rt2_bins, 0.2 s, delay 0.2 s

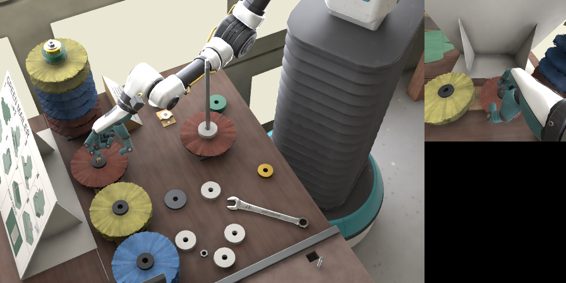R 651 -372 81, 43 32 -84, 62 -79 2, 28, tips 16 17 107, 16 77 107, 6 44 74, -10 40 66, -21 39 60. Base. Camera 1187 284 1242, -50 -32 -81, -53 85 0

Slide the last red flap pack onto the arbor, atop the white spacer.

0 128 117 118 126 130 107 180 128 128 128 128 128 128 128 128 128 128 128 128 128 128 128 128 128 128
